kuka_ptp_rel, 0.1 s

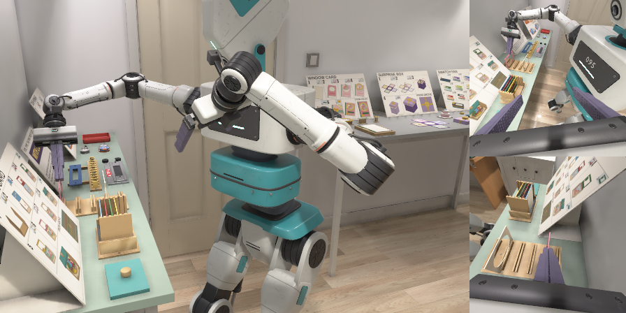R joints -41 99 33 82 -41 69 -78, 475 -429 112, 30 60 -75, 90 -44 0, 1. L joints 87 50 -51 104 -43 92 -25, 339 94 320, -29 -70 -65, -96 19 22, 128. Torso joints 326. Base. Camera 986 794 579, -70 -65 -31, -68 73 1

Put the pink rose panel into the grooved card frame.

R: PTP_REL {A1 1.59, A2 -0.04, A3 0.24, A4 0.03, A5 -0.61, A6 1.34, A7 1.29}
R: GRIP(0.0)
